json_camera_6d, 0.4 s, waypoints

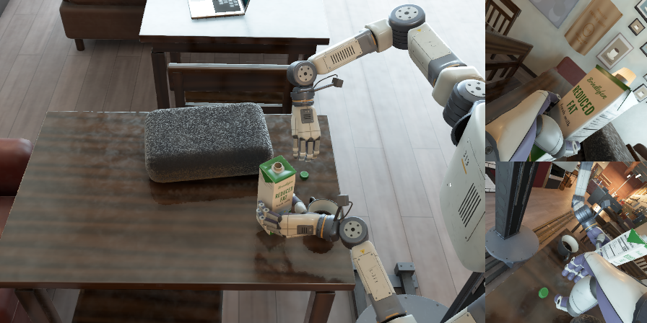R 188 -34 1520, -2 68 73, 15 73 -67, 38, tips 15 21 124, 21 73 125, 4 73 125, -13 74 121, -28 76 109. L 81 101 1374, -50 -51 69, 86 -36 36, 61, tips 14 -8 124, 21 -83 125, 4 -84 125, -13 -84 122, -28 -83 109. Camera 1209, 2 -68 -74
{"right": {"position": [0.188, -0.034, 1.520], "rotation": [0.989, -0.097, 0.115, 0.149, 0.729, -0.668], "gripper": 0.038, "thumb": [0.015, 0.021, 0.124], "index": [0.021, 0.073, 0.125], "middle": [0.004, 0.073, 0.125], "ring": [-0.013, 0.074, 0.121], "little": [-0.028, 0.076, 0.109]}, "left": {"position": [0.081, 0.101, 1.374], "rotation": [-0.068, -0.778, -0.625, 0.862, -0.362, 0.356], "gripper": 0.061, "thumb": [0.014, -0.008, 0.124], "index": [0.021, -0.083, 0.125], "middle": [0.004, -0.084, 0.125], "ring": [-0.013, -0.084, 0.122], "little": [-0.028, -0.083, 0.109]}}

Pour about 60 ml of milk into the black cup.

{"right": {"position": [0.188, -0.034, 1.520], "rotation": [0.989, -0.096, 0.115, 0.149, 0.729, -0.668], "gripper": 0.038, "thumb": [0.015, 0.021, 0.124], "index": [0.021, 0.073, 0.125], "middle": [0.004, 0.073, 0.125], "ring": [-0.013, 0.074, 0.121], "little": [-0.028, 0.076, 0.109]}, "left": {"position": [0.088, 0.110, 1.367], "rotation": [-0.021, -0.809, -0.587, 0.845, -0.328, 0.422], "gripper": 0.046, "thumb": [0.016, -0.034, 0.122], "index": [0.021, -0.069, 0.124], "middle": [0.004, -0.077, 0.124], "ring": [-0.013, -0.081, 0.121], "little": [-0.028, -0.082, 0.109]}}
